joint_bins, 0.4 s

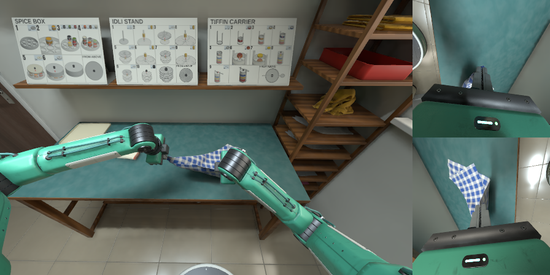R joints 32 17 -47 129 14 -114 -34, 500 -71 965, 53 3 -85, -85 4 -53, 2. L joints 72 50 -80 121 56 -81 -19, 562 187 972, 41 -6 -91, 91 0 41, 2. Torso joints 672. Base. Head 0 42. Camera 138 1 1469, 74 0 -67, 0 -100 0

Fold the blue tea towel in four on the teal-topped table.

194 148 131 102 243 125 159 1 154 122 141 115 182 108 116 0 128 128 128 128 128 128
